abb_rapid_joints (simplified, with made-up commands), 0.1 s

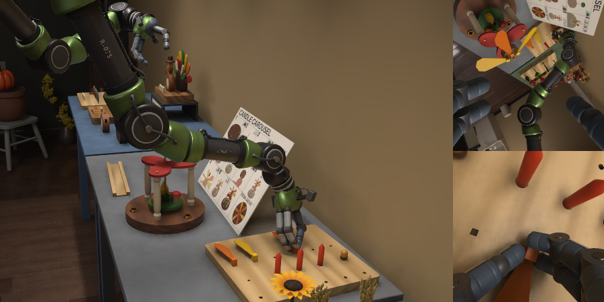R joints 24 17 59 -12 -45 150, 521 -511 48, -26 -44 -86, -96 1 29, 3, tips 0 -11 145, 12 7 145, -12 11 147. L joints 12 37 76 86 -99 147, 623 128 449, -31 -72 -62, 49 -68 55, 70, tips 0 44 145, 12 -43 146, -12 -43 146. Torso joints 765. Base. Camera -493 -1123 685, 73 61 -32, 65 -76 3
T_ROB_R: MoveAbsJ [24.0,17.0,59.2,-11.8,-45.2,149.5], v10, fine, tool0;
T_ROB_R: g_MoveTo 3.4;
T_ROB_R: Set_thumb [0.0,-11.4,144.6];
T_ROB_R: Set_index [11.5,7.3,144.7];
T_ROB_R: Set_middle [-11.5,10.9,146.5];
T_ROB_L: MoveAbsJ [11.6,36.9,76.2,86.3,-99.1,147.0], v10, fine, tool0;
T_ROB_L: g_MoveTo 69.9;
T_ROB_L: Set_thumb [0.0,44.1,145.1];
T_ROB_L: Set_index [11.5,-43.1,146.0];
T_ROB_L: Set_middle [-11.5,-42.8,146.2];
Set_torso [765.5];
Set_base [0.0,0.0,0.0];

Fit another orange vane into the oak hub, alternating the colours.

T_ROB_R: MoveAbsJ [23.9,16.3,62.1,-11.4,-47.2,149.0], v150, fine, tool0;
T_ROB_R: g_MoveTo 0.0;
T_ROB_R: Set_thumb [0.0,-6.3,142.3];
T_ROB_R: Set_index [11.5,6.8,144.5];
T_ROB_R: Set_middle [-11.5,3.3,143.7];
T_ROB_L: g_MoveTo 70.2;
T_ROB_L: Set_thumb [0.0,44.6,145.1];
T_ROB_L: Set_middle [-11.5,-42.5,146.2];
